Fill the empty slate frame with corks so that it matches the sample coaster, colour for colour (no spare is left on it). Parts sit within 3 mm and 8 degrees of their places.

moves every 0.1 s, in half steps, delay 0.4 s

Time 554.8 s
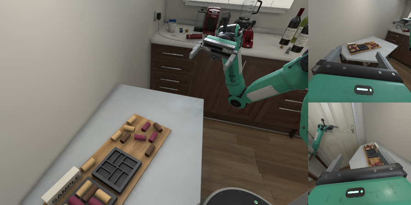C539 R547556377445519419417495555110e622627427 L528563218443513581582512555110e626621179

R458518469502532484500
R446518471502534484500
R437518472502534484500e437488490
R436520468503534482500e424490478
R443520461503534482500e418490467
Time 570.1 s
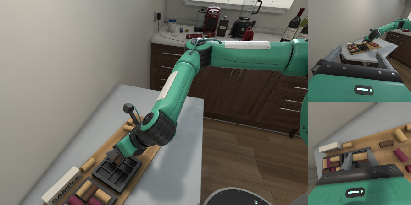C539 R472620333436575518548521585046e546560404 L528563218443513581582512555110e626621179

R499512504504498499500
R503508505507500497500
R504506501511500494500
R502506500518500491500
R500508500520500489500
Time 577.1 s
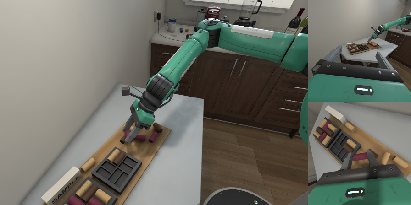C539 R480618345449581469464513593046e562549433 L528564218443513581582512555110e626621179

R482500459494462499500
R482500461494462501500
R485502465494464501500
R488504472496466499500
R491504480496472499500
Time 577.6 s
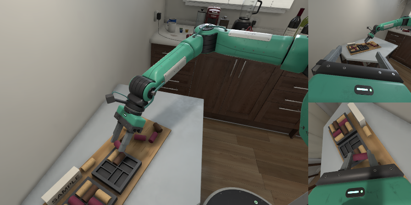C539 R473618334464579450435518574046e557552427 L528563218443513581582512555110e626621179

R494504487498482502500
R499502494500490502500
hold
R504498503
hold
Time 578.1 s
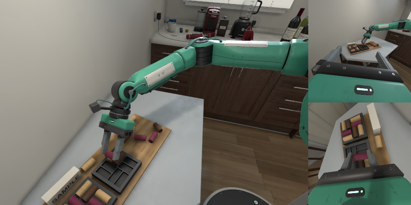C539 R469620325482576438416521549046e552564415 L528564218443513581582512555110e626621179

hold
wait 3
R495512491
R489524482
R490526484
R495520493
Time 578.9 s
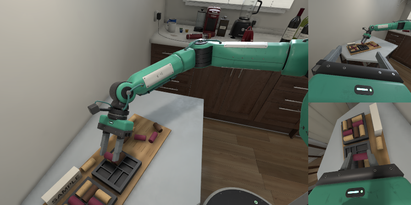C539 R469620325483576437415521548046e552564415 L528564218443513581582512555110e626621179

R498512500501502504500
R500508502503502509500
R502506502506500513500
R504506501509500518500
R506508501511500520500
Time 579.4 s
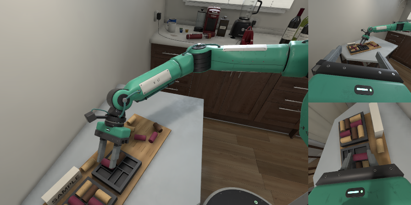C539 R466626322483576437415520548046e550567410 L528564218443513581582512555110e626621179

R506506501509500518500
R504502501506500511500
hold
hold
R502498500500500500510
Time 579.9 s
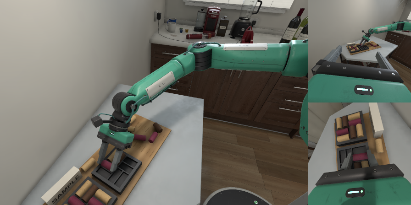C539 R467628322472577443413505549046e551565412 L528564218443513581582512555110e626621179

R502498500500500500505
hold
R504486501
R503476505
R508472526500496500500
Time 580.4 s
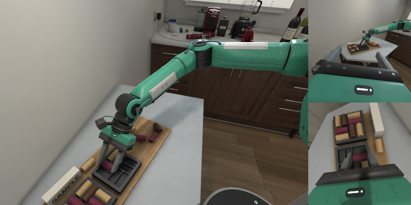C539 R467629321469577445413500549055e551564413 L528564218443513581582512555110e626621179

R515474549500492500504
R520482578500490500500
R526490593500488500500
R527494599498486500500e542506559
R527496599500486500500
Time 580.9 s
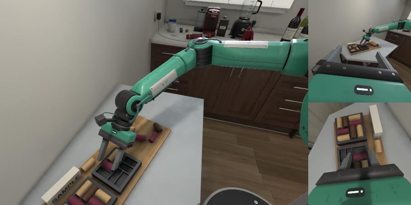C539 R468625323469578445412500548051e551562415 L528564218443513582582512555110e626621179

R525498599500488500500
R526502597500488498500
R525502589500488498500
R520502578500488500500
R516502557500490500500
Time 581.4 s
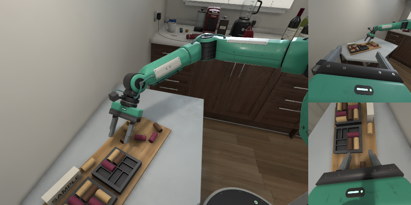C539 R474622351476578442407499537055e565563434 L528563218443513581582512555110e626621179

R511502534500492500500
R505498517
R503498505
hold
hold
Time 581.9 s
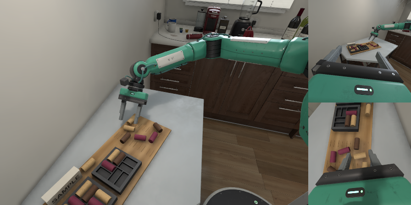C539 R479623371483578439404500527055e573565442 L528563219443513581582512555110e626621179

hold
hold
hold
R502498498
hold
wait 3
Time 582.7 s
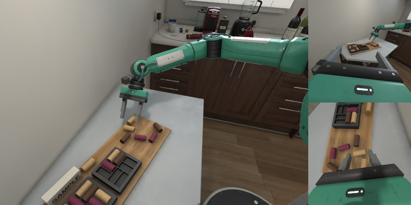C539 R480623372483578439404500526055e573565442 L528563218443513581582512555110e626621179

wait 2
R500514486
R500528472
R500534474
R500530486500498500500
R503522496
R502512500
R502504500
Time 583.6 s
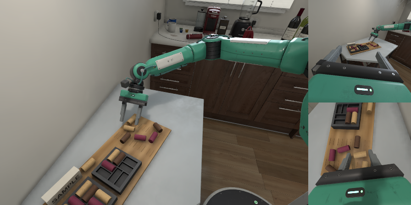C539 R479627368484578439404500526055e571568439 L528563218443513581582512555110e626621179

hold
R502498500500500500486
hold
hold
hold
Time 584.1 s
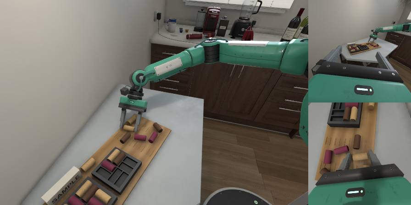C539 R479632367484578439403500525055e570570438 L528563218443513581582512555110e626621179

R502494500500500500492
R502474500
R502452498500502500500e497472506
R497444479498504498500
R489446456497508495500
R482462431495510493500
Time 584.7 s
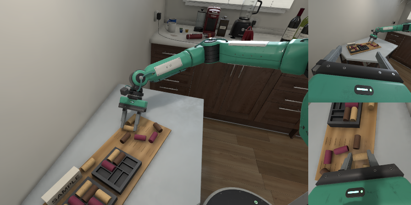C539 R479631367484578439403501526046e570569439 L528563218443513581582512555110e626621179

R477478415495512491500
R473490409495514491500
R474494407493514493500
R476498407493514493500
R477500412495512491500
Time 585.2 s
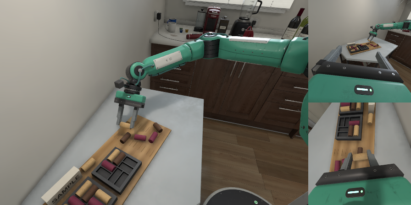C539 R477619357484577438405505531046e566563435 L528563218443513581582512555110e626621179

R480502418495512491500e463496438
R482504433493514493500
R487504452495510495500
R493504469497506495500
R498502488498504498500
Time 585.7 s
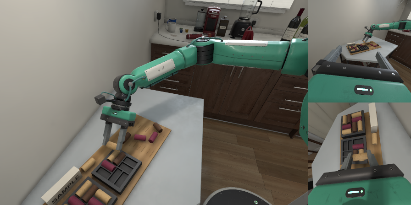C539 R468619329483575436411516543046e552563416 L528564218443513581582512555110e626621179

R502498498
hold
hold
hold
hold
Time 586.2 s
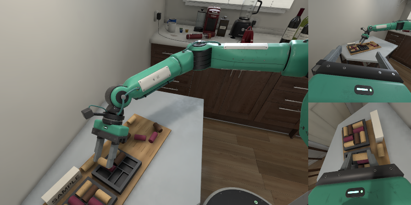C539 R465620319482574435415521548046e549564410 L528563218443513581582512555110e626621179

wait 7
R497512493
R490524484
R492524485
R497518493500500502500
R500512500501500504500
R500508502505500509500
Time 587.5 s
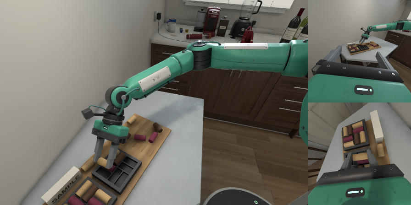C539 R465622318482574435415521548046e548566407 L528563218443513581582512555110e626621179

R502506500508500513500
R504506501509502518500
R506506501511500520500
R506506501509500518500
R504502501504500511500
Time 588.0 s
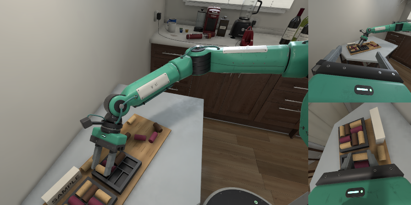C539 R463627316479575437414516548046e548567406 L528563218443513581582512555110e626621179

R504498501501500504500
hold
hold
R502498500500500500510
R502498502500500500505
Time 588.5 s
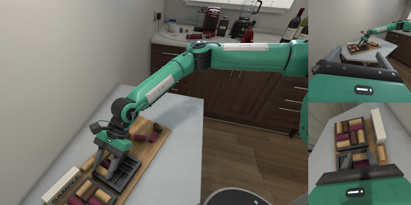C539 R464629316468575442413501549046e548564408 L528564218443513581582512555110e626621179

hold
hold
R502496500
R502488500
R499476504
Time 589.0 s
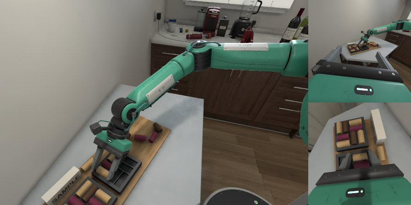C539 R464628316468575443413500549051e548563408 L528564218443513581582512555110e626621179

R485472520500502500500
R468474536498504502478
R456482548498506502500
R454494552498506502500
R461498541498504502500
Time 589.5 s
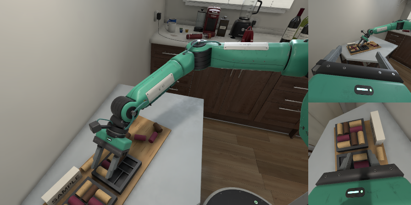C539 R463625316468575443413500549051e548562408 L528563218443513581582512555110e626621179

R475500529
R490498515
hold
R502498500
hold
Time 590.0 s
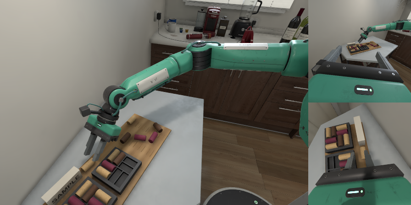C539 R452623328465574443415500553029e548564408 L528564218443513581582512555110e626621179

hold
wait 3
R496514487500502500500
R492532474
R493538477500502502500
R496532489500502502500
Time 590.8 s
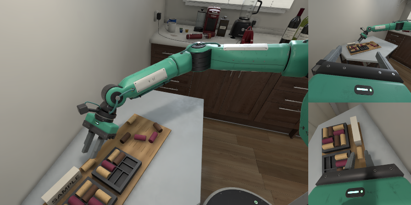C539 R451623329464574443415500553029e548565408 L528564218443513581582512555110e626621179

R500524498
R502514502
hold
hold
R502498500500500500486
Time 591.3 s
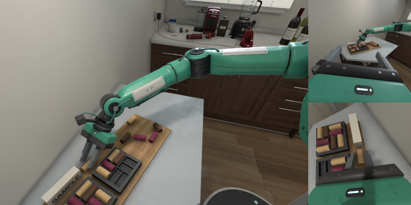C539 R449632324463574444416500554029e547570401 L528564218443513581582512555110e626621179

hold
hold
hold
R504492503
R504470503500500500492
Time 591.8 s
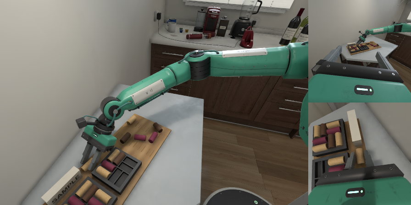C539 R448633324463574444416500555026e547570401 L528563218443513581582512555110e626621179

R504448501500502500500
R508436501500512502500
R516442502499522504500
R526456504499528506500e503430533
R532474505499532506500
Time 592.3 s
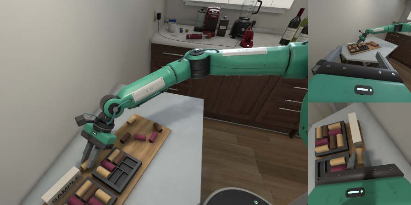C539 R448627324463574444417500555020e547567402 L528564218443513581582512555110e626621179

R536488503497536504500
R536496503497534504500
R534500503497534504500
R534498503497536504500
R534498505497536506500
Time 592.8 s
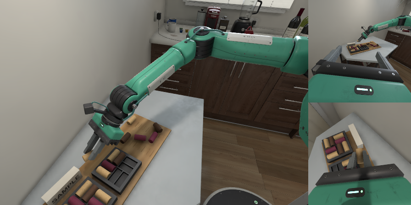C539 R455618325445571456435497576020e548548410 L528563218443513581582512555110e626621179

R534496505499536508500e502528502
R534498503499536506500e497526491
R534496501499536506500e494522485
R534498501497534506500
R534500503497534506500
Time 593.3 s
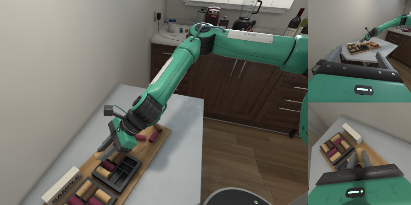C539 R463618326432568473460496592020e549549413 L528563218444513582582512555110e626621179

R534498505499536506500
R536496503499536506500
R536498503499534506500e487514466
R536498503499534506500e487510466
R536498503499536504500
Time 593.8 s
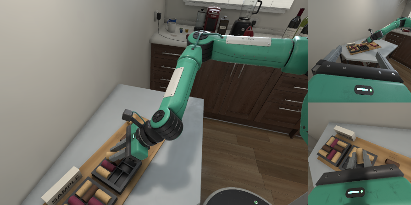C539 R473617326423564499496497600020e548556409 L528564218443513581582512555110e626621179

R536502503499536504500
R534508503499534506500e487508455
R530512503499534506500e485494453
R522510503499528504500e487492455
R514510502500518502500e492494472
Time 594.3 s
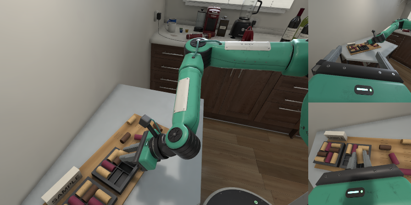C539 R483618327424560525529498596020e545561400 L528563218443513581582512555110e626621179

R508504503500508500500
hold
hold
R502498500
hold
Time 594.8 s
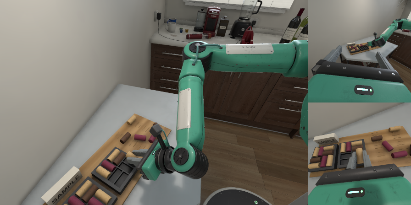C539 R487621327429558540549500587020e542560392 L528564218443513581582512555110e626621179

hold
hold
R500500500
hold
R502498502
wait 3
